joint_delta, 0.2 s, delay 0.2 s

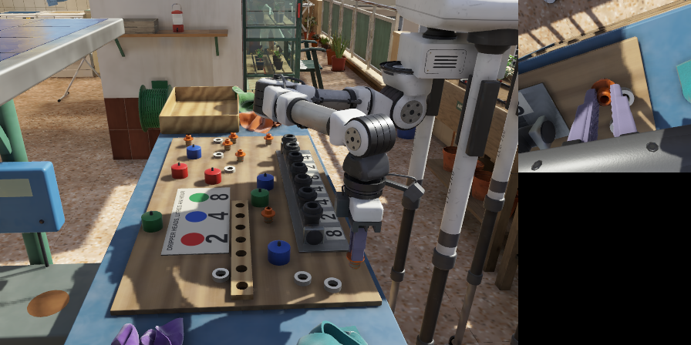R joints -15 98 -84 105 -81 94 -59, 419 455 81, 0 0 -100, 0 100 0, 15. Torso joints 582. Base. Camera 576 1125 548, 3 -91 -42, -100 -3 0

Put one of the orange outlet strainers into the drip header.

R637513571591549545467494
